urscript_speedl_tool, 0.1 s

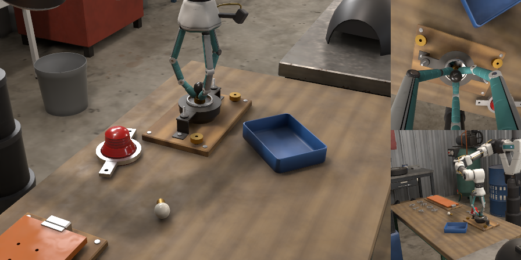R 5 505 1014, 0 100 0, -63 0 -78, 10, tips 0 -12 199, 10 6 199, -9 5 199. Camera 577, 0 51 86, 100 1 0

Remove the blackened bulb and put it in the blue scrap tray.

speedl(in_tool([0.001, -0.001, -0.032, 0.00, 0.00, 0.00]), a=5)
rq_move(255)
set_thumb([0.000, 0.000, 0.000])
set_index([0.000, 0.000, 0.000])
set_middle([0.000, 0.000, 0.000])
